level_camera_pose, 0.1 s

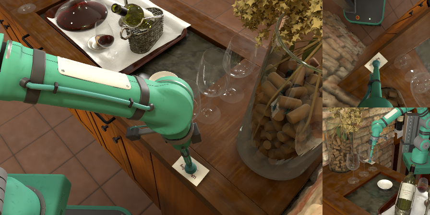R 46 679 297, 17 98 4, -21 0 98, 0. Camera 680, -4 80 60, 100 5 0
R512670324517598504479500598000

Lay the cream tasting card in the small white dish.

R510663324521598504479500598000
